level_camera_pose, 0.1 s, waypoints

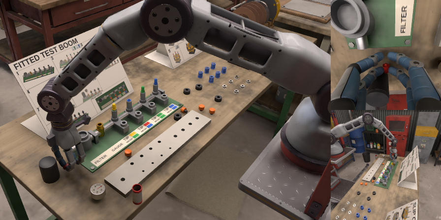R -270 741 692, 0 100 0, 76 -1 -65, 7, tips 18 -12 147, 18 11 147, -18 13 147, -18 -12 147. Base. Camera 1576, 2 61 79, 100 -3 0
R433685423500600500576499435007t500500500i500500500m500500500r500500500 B500500500

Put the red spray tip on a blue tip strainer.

R433684423500600500574499432007m500498499r500502499
